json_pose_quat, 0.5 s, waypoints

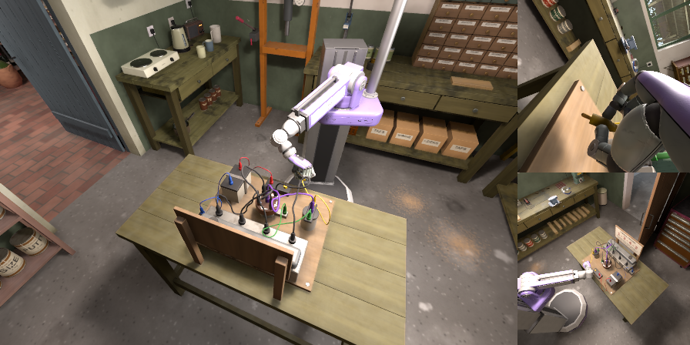R 521 -191 934, 48 9 -88, 24 94 23, 0, tips 19 36 104, 19 59 104, 7 32 70, -8 29 64, -17 31 57. Base. Camera 1270 -298 1762, -69 -9 -72, -11 99 -2
{"arm": {"position": [0.521, -0.191, 0.934], "rotation": [0.236, 0.144, 0.957, 0.084], "gripper": 0.000, "thumb": [0.019, 0.036, 0.104], "index": [0.019, 0.059, 0.104], "middle": [0.007, 0.032, 0.070], "ring": [-0.008, 0.029, 0.064], "little": [-0.017, 0.031, 0.057]}, "base": [0.000, 0.000, 0.000]}

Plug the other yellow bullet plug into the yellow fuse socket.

{"arm": {"position": [0.521, -0.234, 0.969], "rotation": [0.396, 0.070, 0.914, 0.058], "thumb": [0.018, 0.037, 0.103], "index": [0.019, 0.056, 0.103], "middle": [0.007, 0.033, 0.076], "ring": [-0.008, 0.030, 0.067], "little": [-0.016, 0.031, 0.061]}, "base": [0.000, -0.001, 0.000]}
